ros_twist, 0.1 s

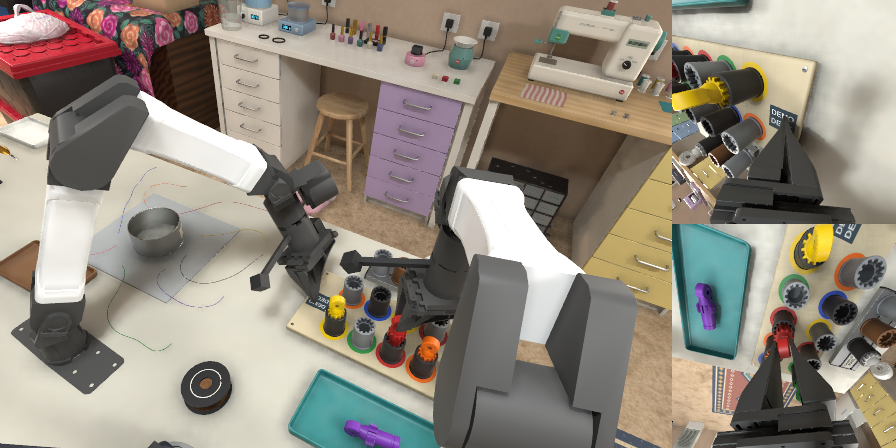R 332 -156 108, 0 1 -100, 82 57 0, 17. L 352 11 27, 5 -52 -85, 3 85 -52, 0. Camera -48 -221 620, 67 34 -66, 51 -86 8

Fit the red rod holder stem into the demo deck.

right_twist: {linear: {x: -0.002, y: -0.001, z: -0.053}, angular: {x: 0.00, y: 0.00, z: 0.00}}
right_gripper: {position: 0.007}
left_twist: {linear: {x: 0.000, y: 0.000, z: 0.000}, angular: {x: 0.00, y: 0.00, z: 0.00}}
left_gripper: {position: 0.000}
